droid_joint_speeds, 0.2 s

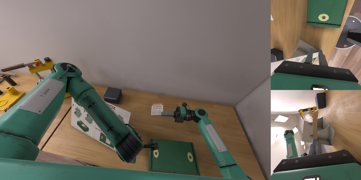R joints 6 26 -13 92 109 -75 4, 502 -141 1042, 4 99 -11, 0 -11 -99, 0. L joints 80 12 -119 136 48 -86 37, 297 27 1054, 26 -2 -97, -96 9 -26, 20. Torso joints 868. Base. Camera 134 5 1658, 67 5 -74, 7 -100 0

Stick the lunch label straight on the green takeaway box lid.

[-0.43, 0.29, 0.28, 0.30, 0.24, -0.17, -0.10, 1.00, 0.00, 0.00, 0.00, 0.00, 0.00, 0.00, 0.00, 0.82, 0.000, 0.000, 0.000, 0.00]
